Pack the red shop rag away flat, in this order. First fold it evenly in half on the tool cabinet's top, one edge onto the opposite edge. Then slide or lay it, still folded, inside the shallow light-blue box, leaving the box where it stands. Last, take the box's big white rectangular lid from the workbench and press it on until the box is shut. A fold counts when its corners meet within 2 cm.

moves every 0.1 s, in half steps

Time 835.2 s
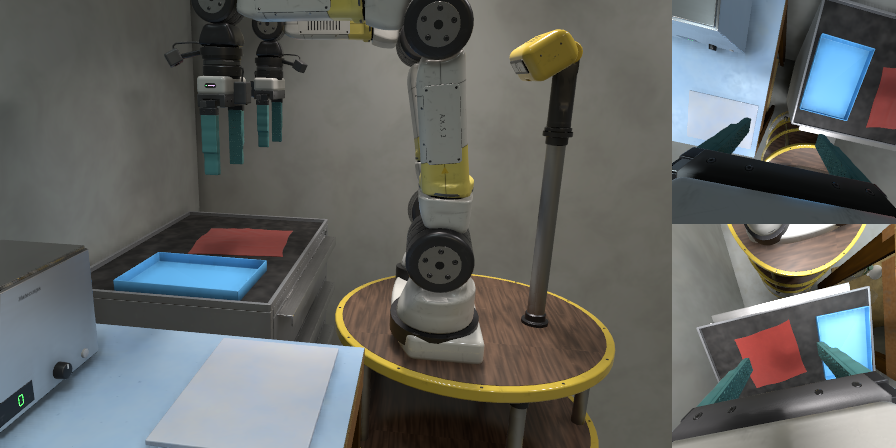C515 R461540579500600500484500401110e549479577 L452539482500600500515500599110e539478470

R502500500500500500494 L502500500500500500494
R490510512500494500500 L492510522500506500500
R474524530500484500487 L476526558500514500487
R462536542500476500500 L467536582500520500500
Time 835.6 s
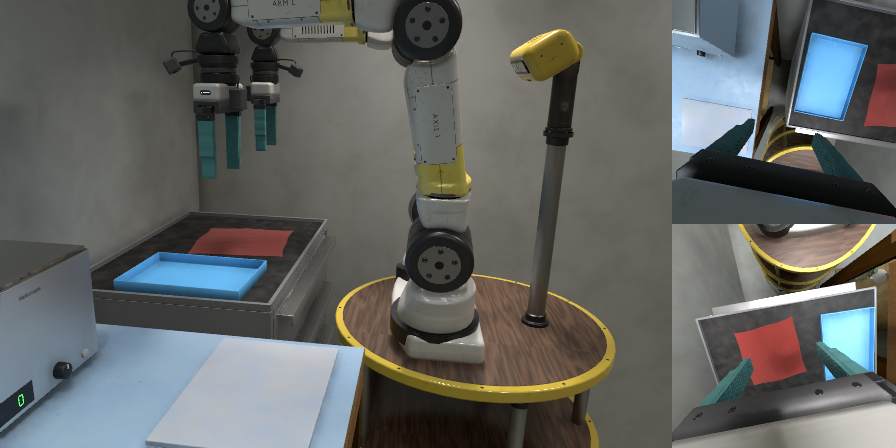C515 R456544583500600500493500400097e545479577 L448543490500600500522500597097e535479471

R460540544500474500484 L465538586500524500494
R460538542500474502500 L467538584500524500500
R460538542500472502493 L467538582500524502492
R462540542500472500500 L467540582502524502500
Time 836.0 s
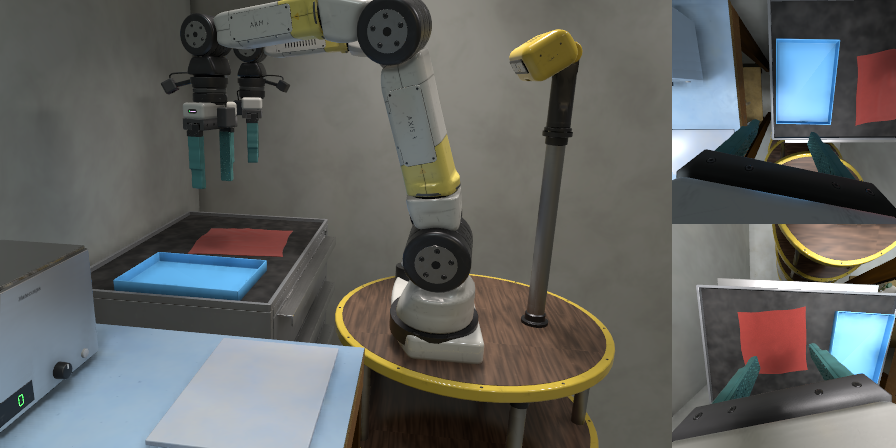C515 R447553593500600500514500401084e536482580 L440552509500600499540500592083e523481476

R462540542500472500492 L467542582502524500493
R460540542500470502500 L467542582502526500500
R460542542500470502491 L467542582500528502491
R462544540502470502500 L467544582500528502500
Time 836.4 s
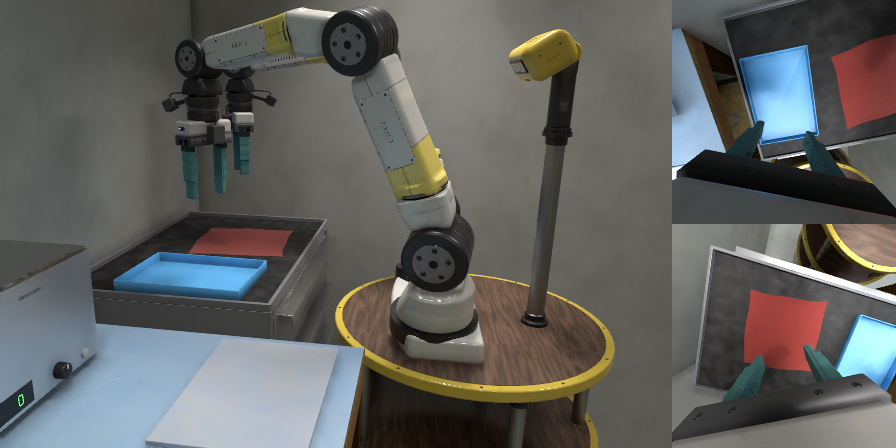C515 R438562603500600499536499407067e525486583 L432562528500600499558500581067e510485484

R462546540502468502492 L467544578502528502492
R464544538500466500500 L469544578502530502500
R464544538500466500491 L469546574500530500491
R466546536500466502500 L471546572500532500500
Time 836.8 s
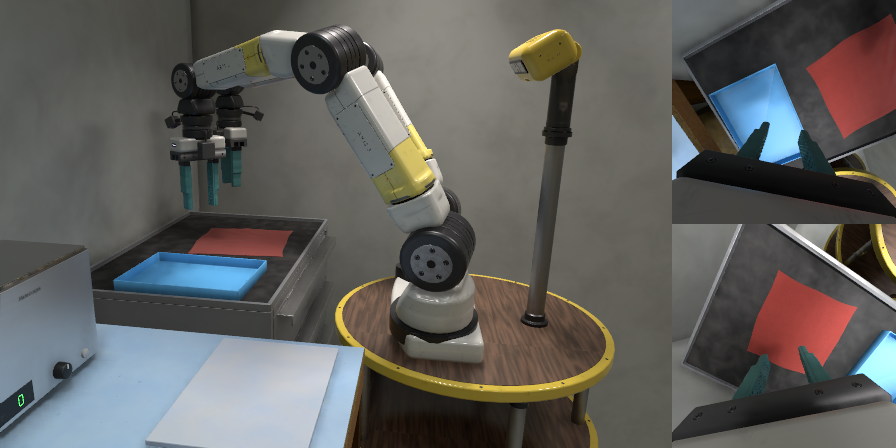C515 R429573612500600499559499419050e515493588 L424573546501600499575500566050e497492494

R468546534500464502491 L471546568502532502491
R470544532502464500500 L474544562502530502500
R472542528502466500492 L476544558502530500492
R474542526500466502500 L476544554500530500500
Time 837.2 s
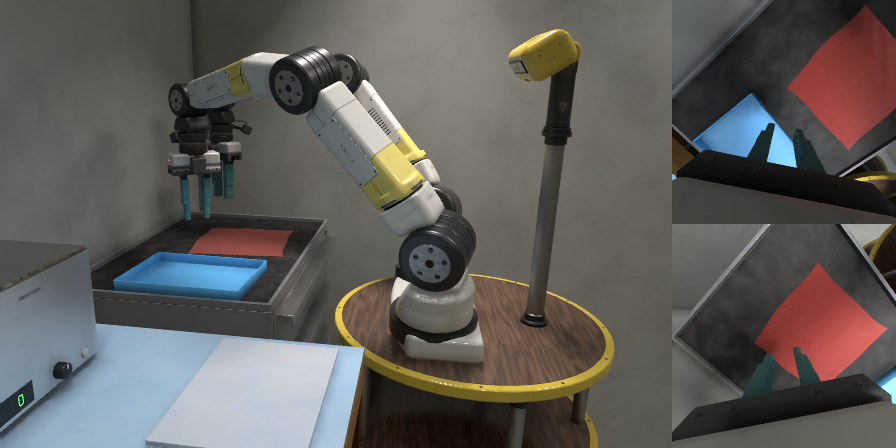C515 R422583619500600500579499439033e507500594 L418583560501600500589499546033e487501503

R476542526500466502497 L478542550500530502497
R478540522500466502500 L482542546502530502500
R482540518500466500500 L484542540502532502500
R484540516500464500500 L486540534500532500500
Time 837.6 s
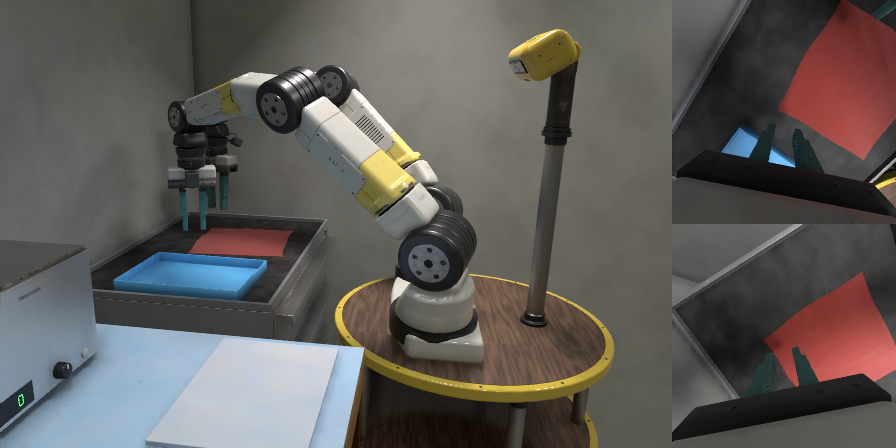C515 R417593624501600499593499462030e501507599 L414593570500600500597500523030e479510510

R486540516502464502500 L486538530500530500500
R486538514502466502500 L488538528502530500500
R488536508500466500500 L490538524502530502500
R492540510500472500500 L492542518500524502500
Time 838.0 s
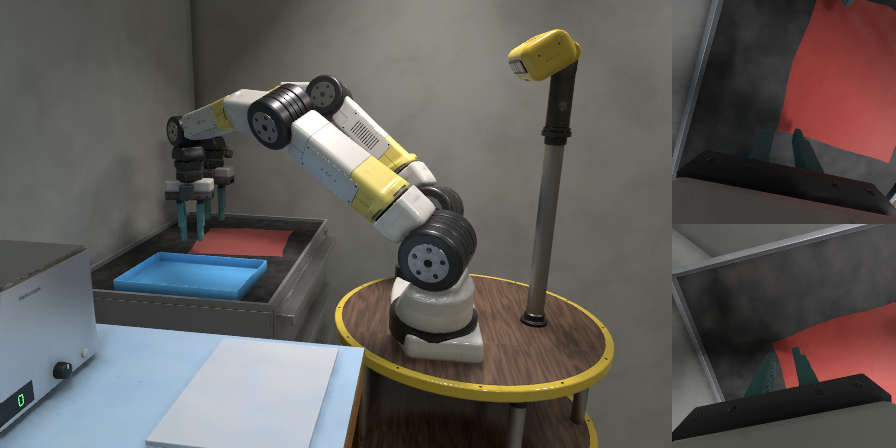C515 R414602628501600500599499488030e497513602 L411602576500600500600500500030e475518515

R494542508500482502500 L496544516500516500500
R496540502500490502500 L498540510500510500500
R500530500 L498530502
R502518498 L502518498
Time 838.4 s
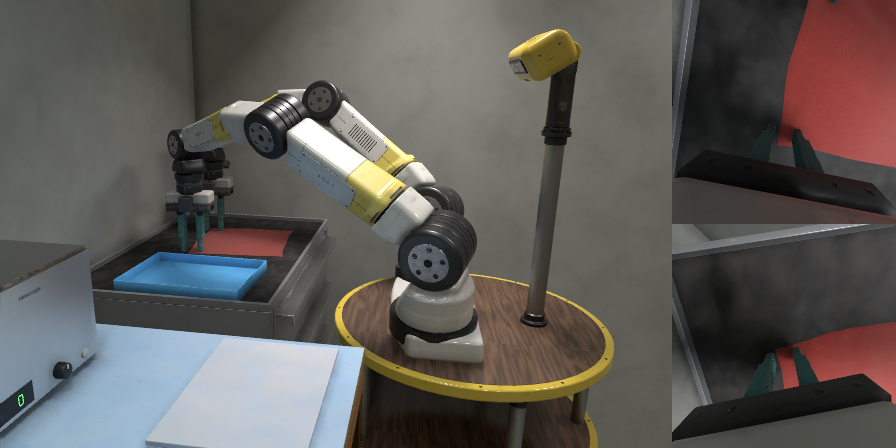C515 R413609629499600500600501494030e495516605 L410609579500600500600500494030e472523518

hold
hold
R500490498500498500500 L500490496500498500500
R496474498 L500474494502496502500
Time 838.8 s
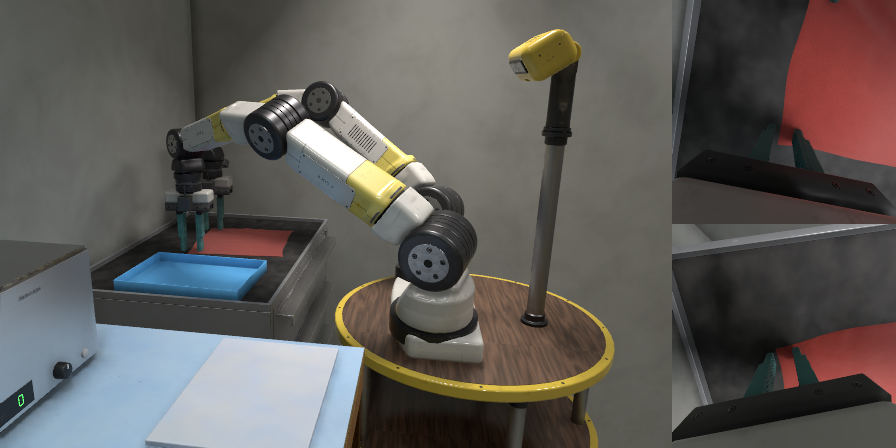C515 R412608629500600500600500495030e494517604 L410608579501600500600499495030e472524518

R490486498500496500500 L498488492502496502500
R492514496500496500500 L498514490500496500500
R494520498 L498520494500496500500
hold
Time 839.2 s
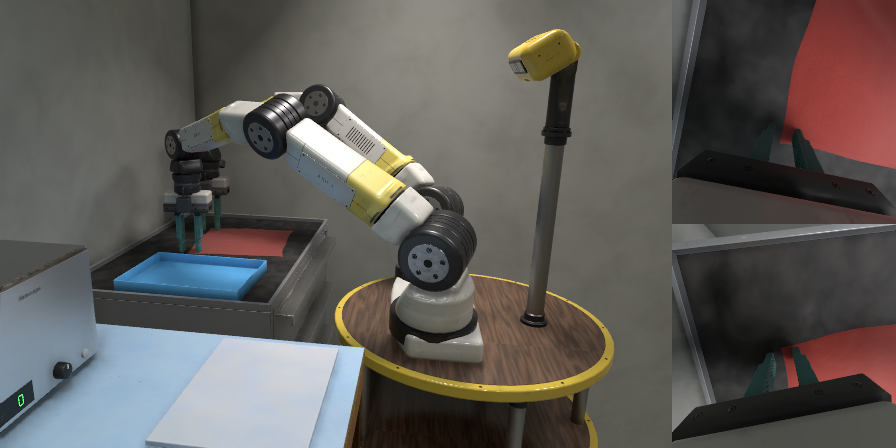C515 R410609629500600500600500497030e493519604 L409609578500600500600500498030e472523518

hold
hold
R502502498500500500488 L502504498500500500488
R502504498500500500470 L502504498500500500470
hold
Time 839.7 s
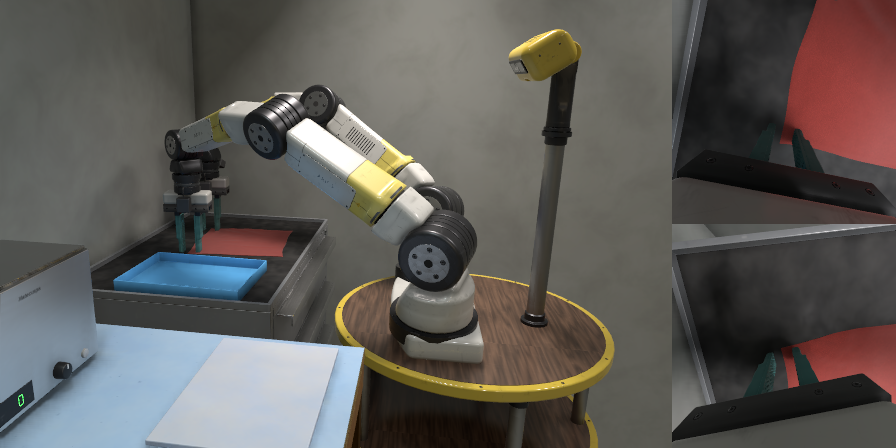C515 R410609629501600500600499497030e493519604 L409609578501600500600500498030e472524518

hold
hold
hold
hold
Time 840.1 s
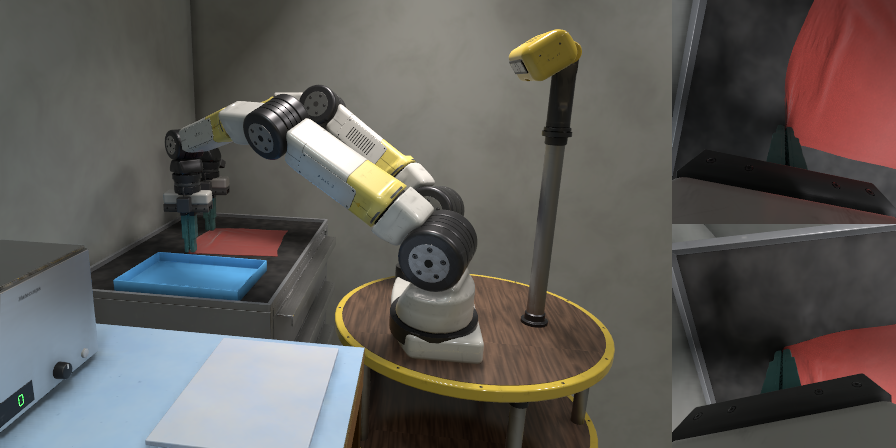C515 R410609629500600500600500497001e492519604 L409609578501600500600499498002e472524518

R504500496 L504500496
R512476496 L512478496
R526448496 L526448496
R544426496 L546426496
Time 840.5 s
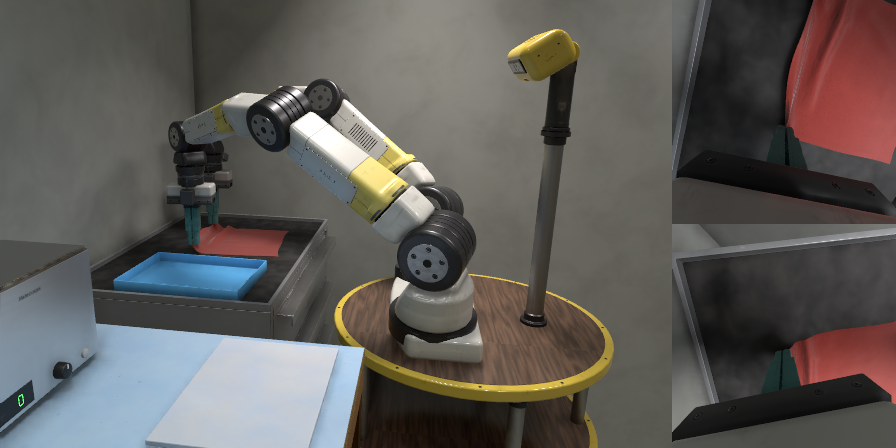C515 R414602628500600500600500497001e496515604 L413602577500600500600500498002e474519516

R560420496 L562420496
R576430495 L576430495
R588446493 L586446493
R596466493 L594468493
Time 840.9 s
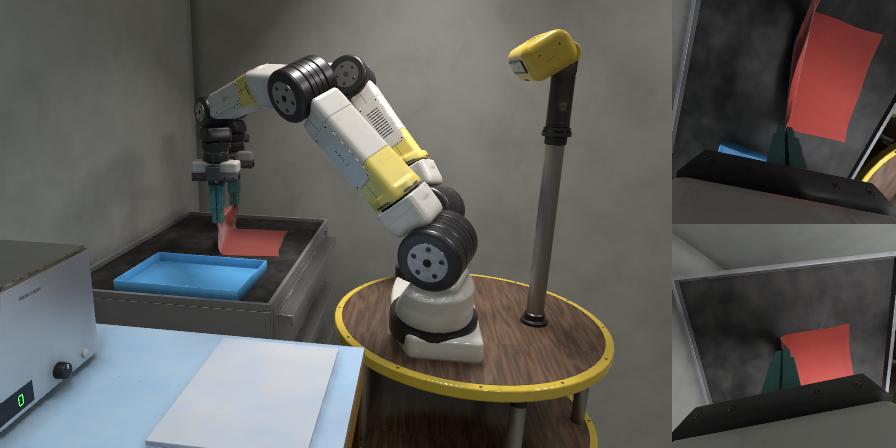C515 R431588628500600500600500497001e511500602 L430588577500600500600500498002e485505511

R600486493 L602488493
R600510495 L602510495
R598530495 L596528493
R588548493 L586548493
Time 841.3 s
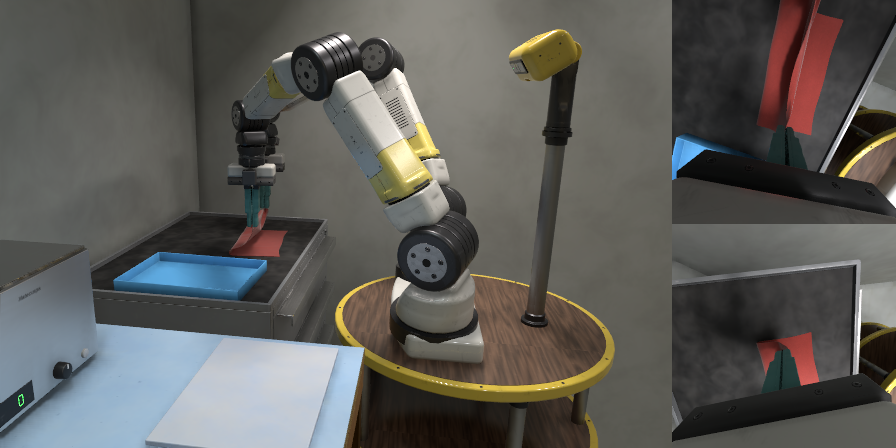C515 R453592627500600500600500497001e528490598 L452592576500600500600500498002e496495506

R576558493 L576560495
R558558496 L558558496
R542550498 L542550496
R524528498 L522528496
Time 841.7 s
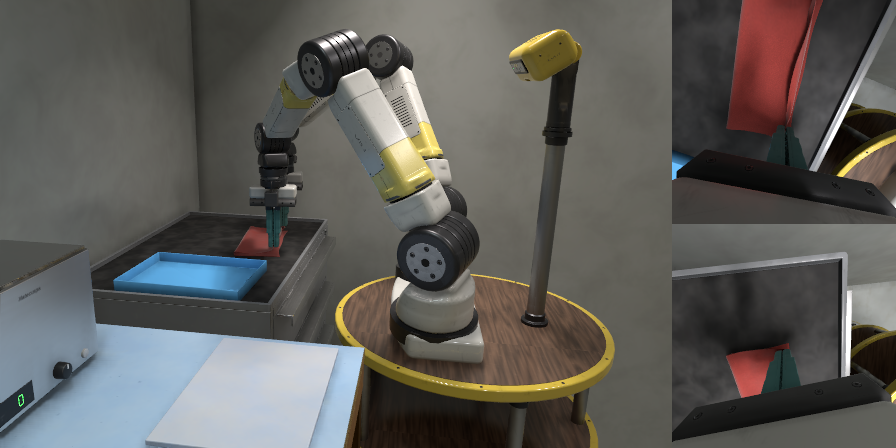C515 R464605626500600499600500497001e533488598 L463604575500600500600500498002e499493506

L508508496
hold
hold
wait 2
R502498496
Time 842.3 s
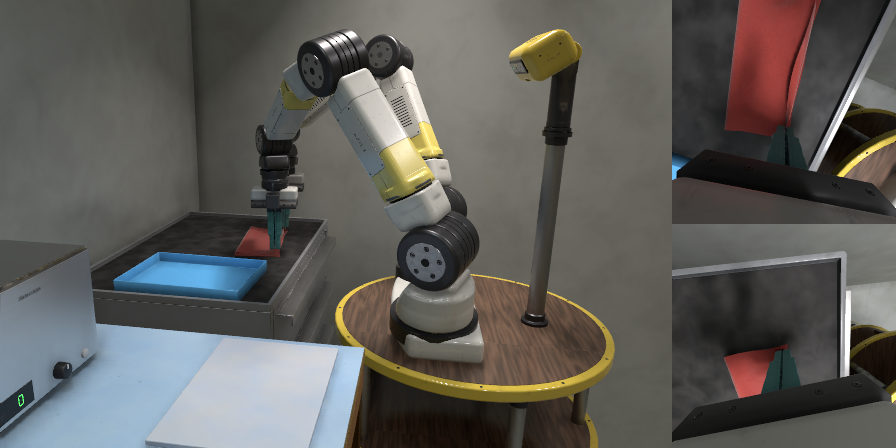C515 R465605626500600499600500497001e533488598 L463605575500600500600500498002e499493507

L502496496
hold
hold
hold
R502482496500496500500 L506484498500498500500
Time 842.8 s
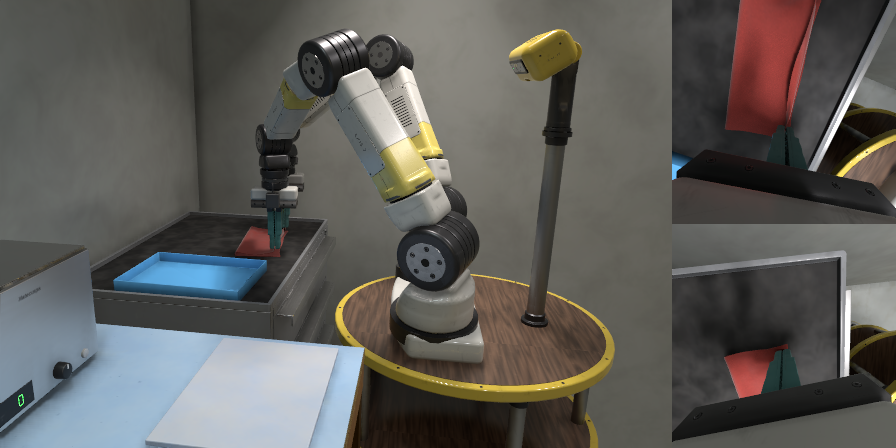C515 R465604626501600499600499498001e533488598 L463604575500600500600500498002e499493506

R502472496500494500500 L512474496500494500500
R502492496500496500500 L512492496
R502518496500496502540 L510518496500496500538
R502518498 L506520498
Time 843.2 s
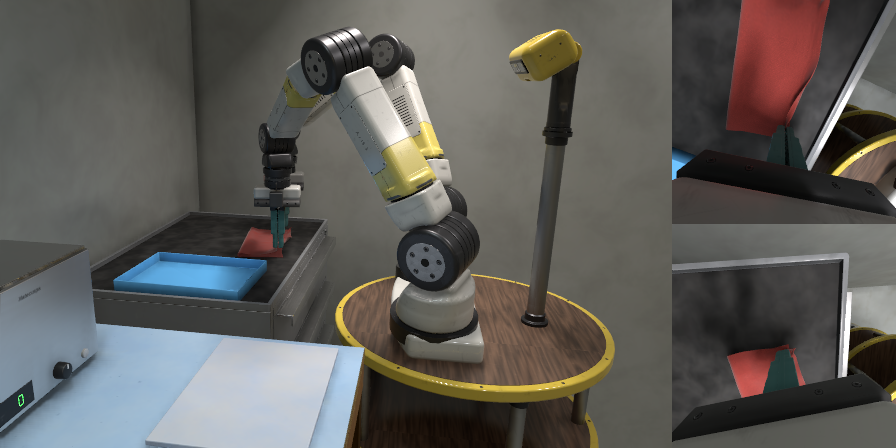C515 R465604625500600499600500502000e533488597 L465604574501600500600499501002e500492506

R502504498
hold
hold
hold
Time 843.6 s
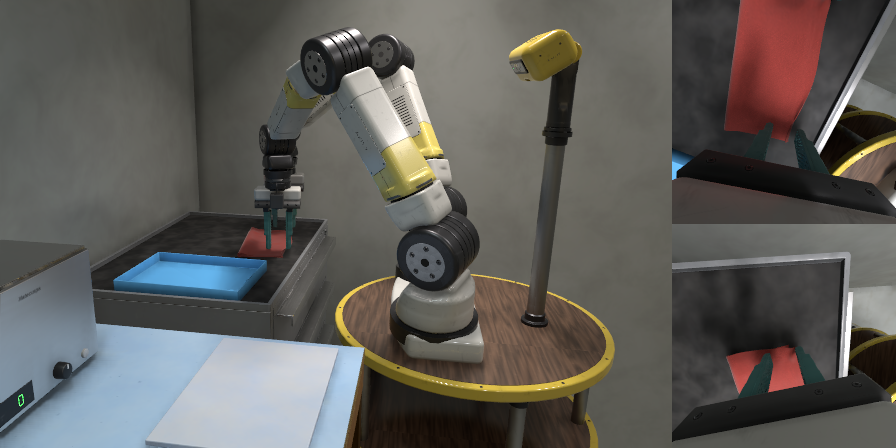C515 R465604626500600499600500502040e533488597 L465605575500600500600500502040e500492506

hold
hold
R500494498 L500494498
R490476498 L488476498
R476460498502500500496 L474460498500500502496
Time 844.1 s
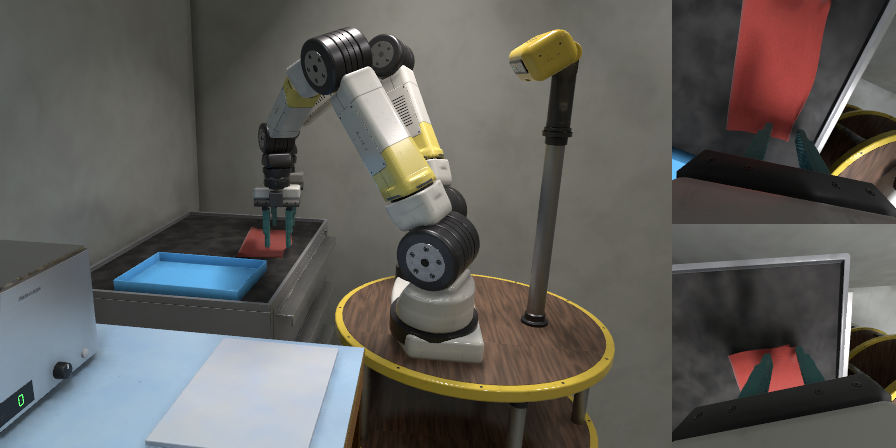C515 R463602626500600499600500501040e533488597 L464602575500600500600500501040e500492506

R452464498 L450466500
R430480499500500500491 L428482501500502500491
R420500499 L418500501
R424512499500502500496 L422512503500500500486
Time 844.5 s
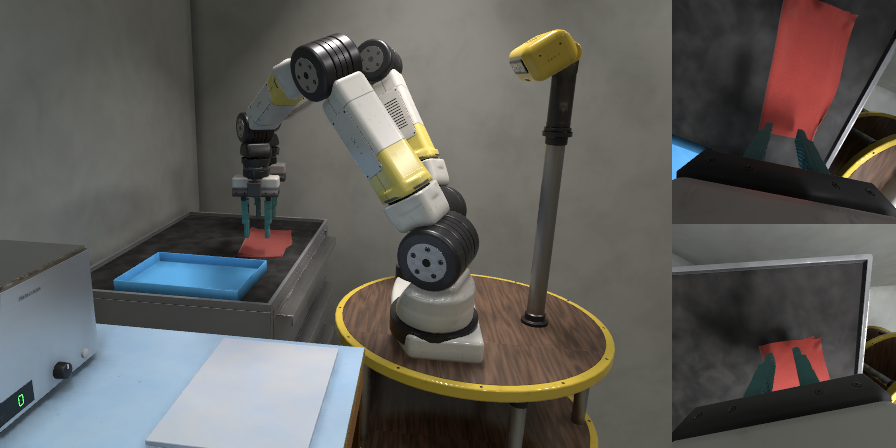C515 R449598626500600500600500501031e525492599 L450598575500600500600500501031e494496507

R442518498 L440518500
R462520498 L460520500
R480514498 L480514498
R492506498 L492506498
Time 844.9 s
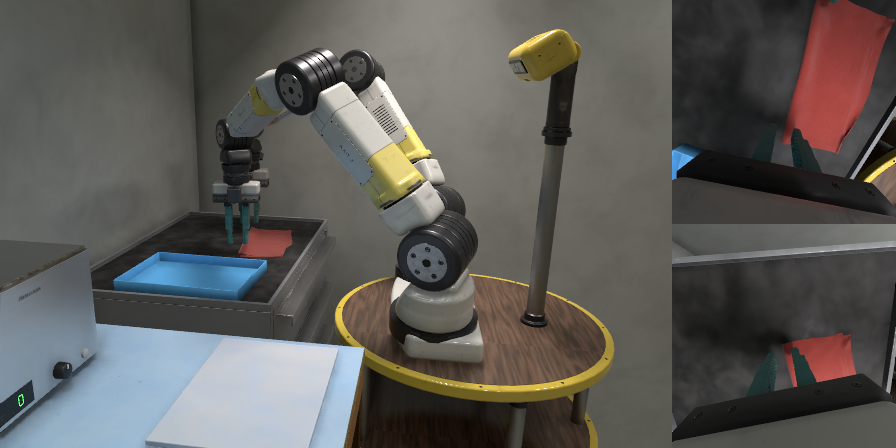C515 R439602626500600500600500500027e516497602 L439602576500600500600500501026e488502510

hold
hold
hold
R504498494500498500500 L506498492
R508498492 L512498486500498500500
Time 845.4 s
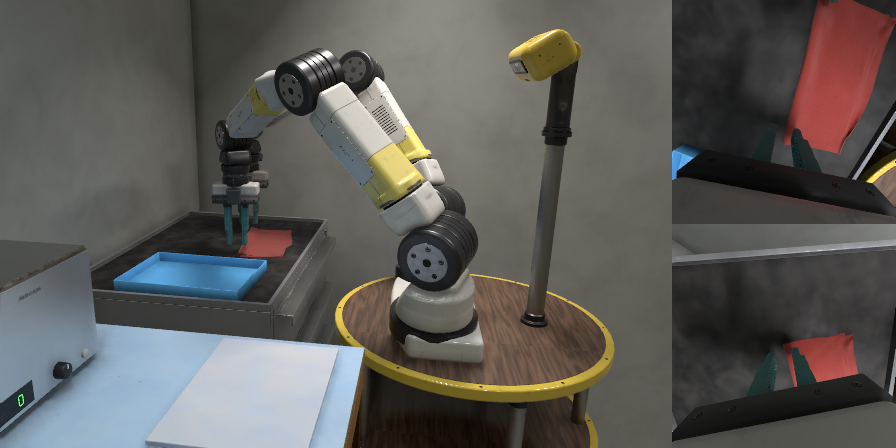C515 R439603626500600500600500501027e516498602 L439603576500600500600500501026e488502509

R508498492500498500500 L512498488
R504498494500498500500 L508498494
R502498496 L504500496
hold
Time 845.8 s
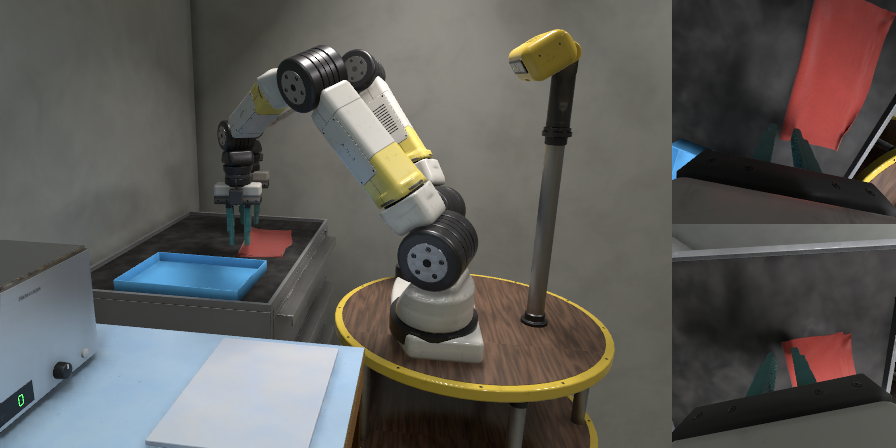C515 R440603625500600500600500502027e517497602 L441603574500600500600500502026e489500508

hold
hold
R504516498 L502516496
R504532496 L502532496
R502530498 L502530496
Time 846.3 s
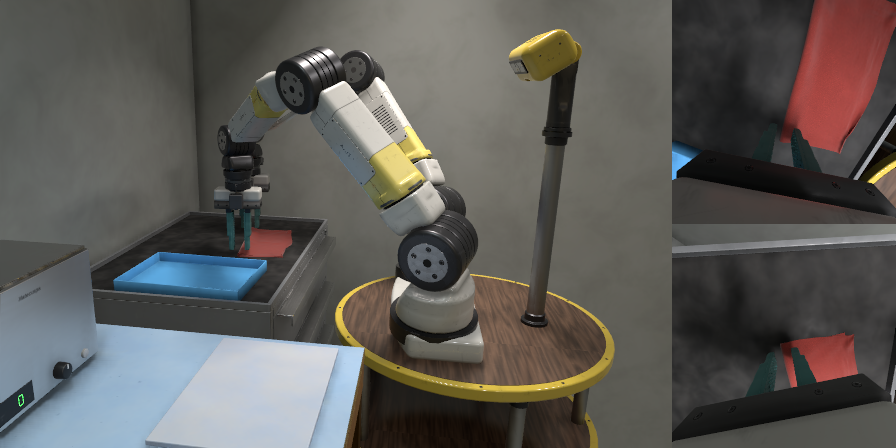C515 R440606625500600500600500502027e516498602 L441606574500600500600500502026e488501509

R504520498500500500486 L504520496502500500487
R508508498 L508510496
R514502498500500500473 L512504498500500500474
R516504498 L516504498
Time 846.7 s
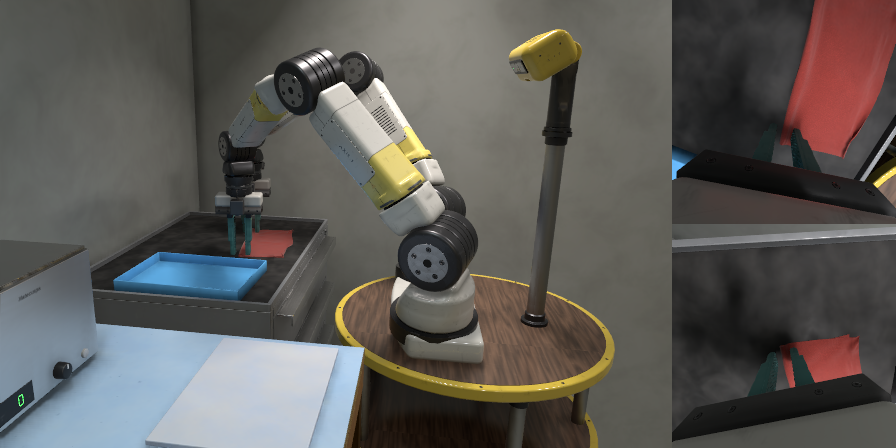C515 R441609625500600500600500502013e516498603 L442609574500600500600500502016e488502509

R514504498 L516504498
R510504500
hold
hold
